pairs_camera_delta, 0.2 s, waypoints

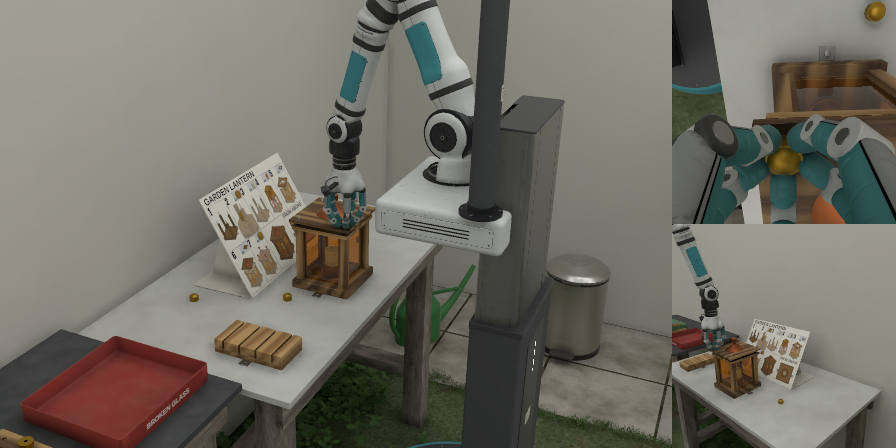R 21 -9 2114, 0 91 41, -13 -40 91, 18, tips 0 -17 146, 16 -5 147, 11 14 146, -10 14 146, -17 -5 147. Base. Camera 1073, -1 -91 -41

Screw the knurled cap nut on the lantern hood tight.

position x=+0 y=-1 z=+0 rotation rx=+0.2 ry=+24.2 rz=+10.7 grip=-14 thumb thumb_x=+0 thumb_y=+10 thumb_z=-5 index index_x=-16 index_y=+3 index_z=-9 middle middle_x=-10 middle_y=-11 middle_z=-8 ring ring_x=+9 ring_y=-12 ring_z=-8 little little_x=+15 little_y=+4 little_z=-8 | base forward=+0 left=+1 turn_left=+0.0
